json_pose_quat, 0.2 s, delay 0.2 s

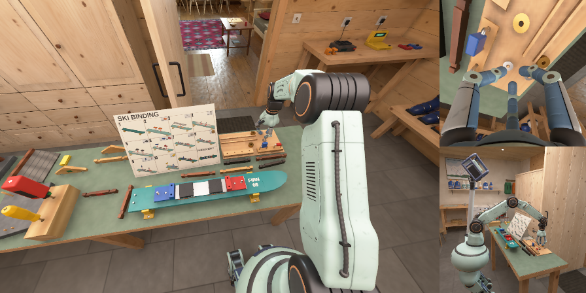R 577 -130 68, 0 -1 -100, 100 -1 0, 26, tips 0 -20 146, 18 10 146, -18 10 146. Base. Head -9 52. Camera 47 199 678, 61 -9 -78, -15 -99 0
{"arm": {"position": [0.577, -0.130, 0.068], "rotation": [0.002, 0.712, 0.702, -0.005], "gripper": 0.026, "thumb": [0.000, -0.020, 0.146], "index": [0.018, 0.010, 0.146], "middle": [-0.018, 0.010, 0.146]}, "base": [0.000, 0.000, 0.000], "head": [-0.150, 0.901]}

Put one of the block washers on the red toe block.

{"arm": {"position": [0.570, -0.135, 0.056], "rotation": [0.000, 0.709, 0.706, -0.002], "thumb": [0.000, -0.021, 0.146], "index": [0.019, 0.011, 0.146]}}
